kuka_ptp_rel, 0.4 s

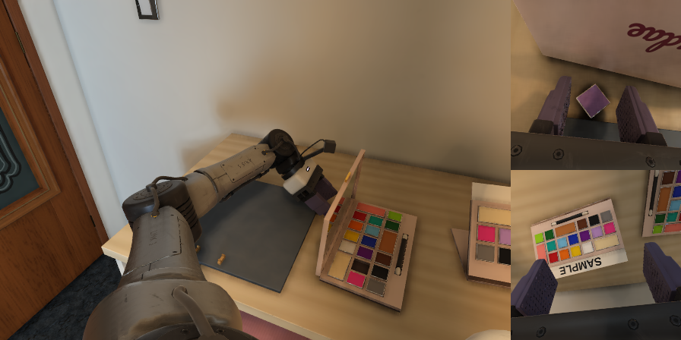R joints 111 22 -92 91 -70 96 -110, 515 -51 1088, 0 0 -100, 0 100 0, 94. L joints 60 45 -61 66 -63 76 -82, 614 284 819, 0 -76 -64, -100 0 0, 51. Torso joints 472. Base. Camera 11 182 1290, 76 36 -54, 41 -91 -3

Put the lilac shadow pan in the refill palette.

L: PTP_REL {A1 -0.83, A2 -0.86, A3 -0.24, A4 -0.24, A5 -0.42, A6 -1.10, A7 -0.32}
